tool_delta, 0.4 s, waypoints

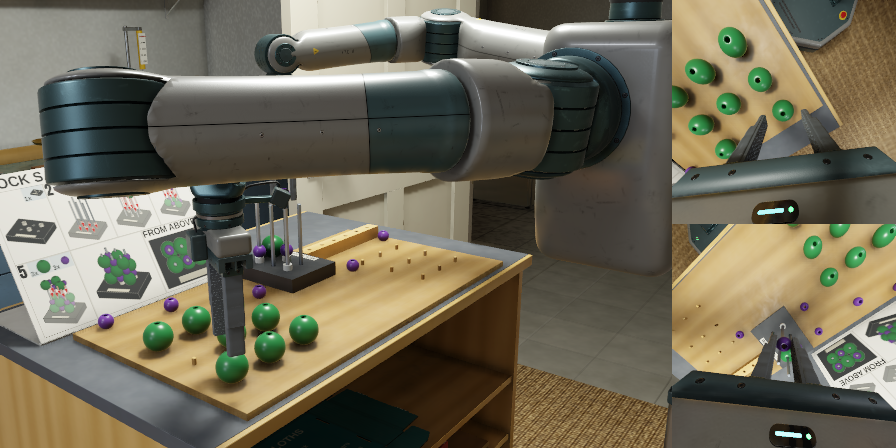R -106 305 1288, 0 100 0, -99 0 -11, 26. L -160 418 898, 0 100 0, 42 0 -91, 64. Base. Camera 502, -1 27 96, 100 2 0

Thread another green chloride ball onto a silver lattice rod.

R497497521500500501496 L503499535 B500500500
